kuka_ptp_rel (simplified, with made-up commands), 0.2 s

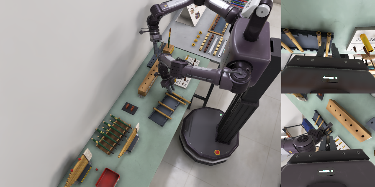R joints 99 30 -109 68 -65 49 110, 554 -93 1049, -25 56 -79, 36 -71 -61, 10. L joints 83 -5 -129 63 -70 30 137, 397 35 824, -41 16 -90, -36 -93 0, 22. Torso joints 800. Base. Camera 331 986 2220, 17 -52 -84, -96 -27 -3

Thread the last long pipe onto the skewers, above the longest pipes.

R: PTP_REL {A1 0.00, A2 0.03, A3 0.03, A4 0.07, A5 0.01, A6 -0.05, A7 0.04}
R: GRIP(0.4)
L: PTP_REL {A1 -1.84, A2 -1.14, A3 -1.09, A4 -2.85, A5 0.54, A6 0.22, A7 -0.95}
